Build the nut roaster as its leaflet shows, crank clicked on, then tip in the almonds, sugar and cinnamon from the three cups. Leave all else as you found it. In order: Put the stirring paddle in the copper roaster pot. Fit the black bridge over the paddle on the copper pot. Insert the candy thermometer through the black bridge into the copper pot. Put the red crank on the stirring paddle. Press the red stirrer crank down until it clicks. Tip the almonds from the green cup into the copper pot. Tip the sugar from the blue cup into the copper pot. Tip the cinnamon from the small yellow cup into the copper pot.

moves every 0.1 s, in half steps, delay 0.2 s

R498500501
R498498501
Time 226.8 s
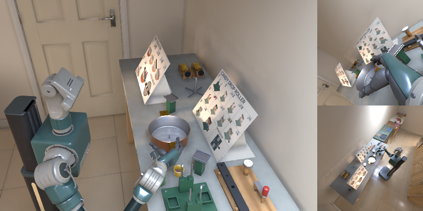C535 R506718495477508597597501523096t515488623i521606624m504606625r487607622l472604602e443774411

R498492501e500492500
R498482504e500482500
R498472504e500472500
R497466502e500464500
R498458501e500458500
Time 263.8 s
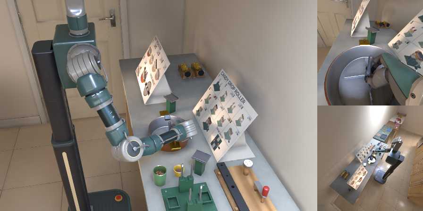C535 R514751546454587521531494595016t516530624i524562626m506559625r490543556l478542551e468698463

R498500501t500498500i500503500m500503500
Rt500491500i500509500m500510500r500500503l501498502
Rt500490500i500510500m500512500r500499504l500499503
Rt500493500r500497505l501498506
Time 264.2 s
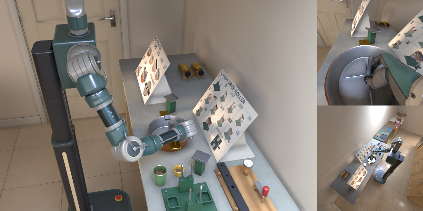C535 R514751546455587521531494595024t515526624i524566626m506564625r490543556l478542551e468698463

Rm501505500r500498506l500500504
Rr500500504l500499502
Rr500501503l500500502
Rr500500502
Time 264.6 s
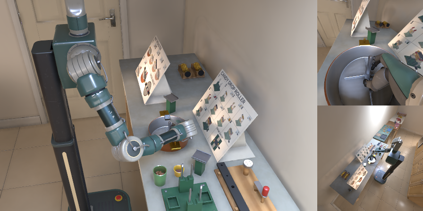C535 R514751546455587521531494595040t515519624i524574626m506574625r490540563l478540557e468698463

hold
Rr500499501l500500501
Rr500500501
Rl500500501
R500492500t500497500i499503500m500503500
R515458493t500492500i499508500m500509500l501499501
R532422482t500486500i500513500m500514500
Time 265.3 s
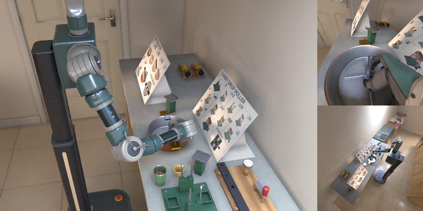C535 R514751546454587520531494595040t515519624i524575626m507575625r490541566l478540559e468698463

R547408463498508497500t500486500i500513500m500513500
R552418443495518497500
R554436426491526495500
R556450417491530495500
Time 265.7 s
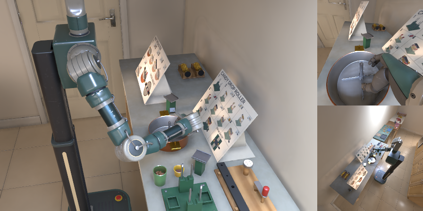C535 R523735539457588522536495593070t515504624i524589626m507589625r490541566l479539560e472692456

R557464411489532493500
R558472410489534493500
R560478409489534493500
R559482407489534493500
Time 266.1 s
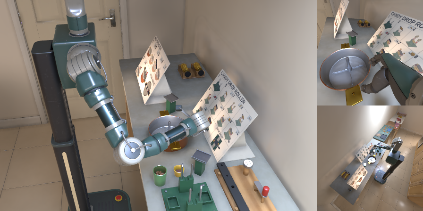C535 R535727521466591524556499583072t515503624i524590626m507590625r490541566l479539560e470685446

R559484407489534493500
R559486407488534492500
R562490407488534492500
R562494407488534492500
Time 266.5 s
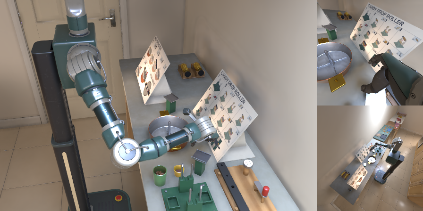C535 R548724502476594524574501567072t515503624i524590626m507590625r490541566l479539560e469680438

R562498407488534492500
R559504407487534493500
R558516410489534493500
R558526413489534493500
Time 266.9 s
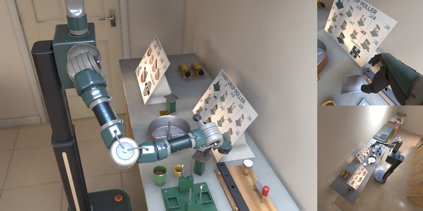C535 R562724482487597521588502548072t515503624i524590626m507590625r490541566l479539560e469676436

R555532418489532493500
R548530426489528493500
R538526439491522495500
R529518453493518495500
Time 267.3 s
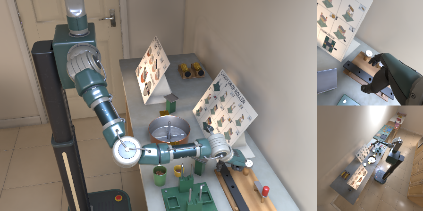C535 R574730465495598517596501527072t515503624i524590626m507590625r490541566l479539560e472676437

R516510475495510497500
R505502493498504497500
hold
hold
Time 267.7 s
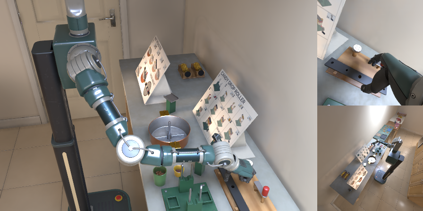C535 R578733458498599514598499519072t515503624i524590626m507590625r490541566l479539560e474677439

hold
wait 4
R495518507t500506500i500495500m500495500
R492538509i500490500
R490552510498498501500t500506500i500496500m500495500
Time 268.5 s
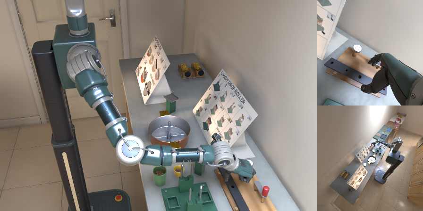C535 R578734458499599514598499519071t515504624i524589626m507589625r490541566l479539560e473677439

R493550508t500505500i500496500m500495500
R495548509t500505500i500498500m500495500
R495542507t500503500i500498500m500499500
R497534505t500512499i500493499m500495499r500500498l500500498
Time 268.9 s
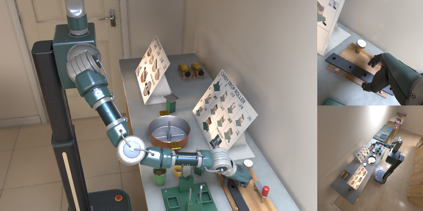C535 R577744460498599514598500520056t515511624i524582626m507582625r490541566l479539560e474681443

R495524504t500502500i500499500m500499500r499500500l500501500
R497512505t500513498i500493499m500492499r500500498l500500499
Rt499495500i500503500m500501500r500500501l500500501
Ri500502500m500502500
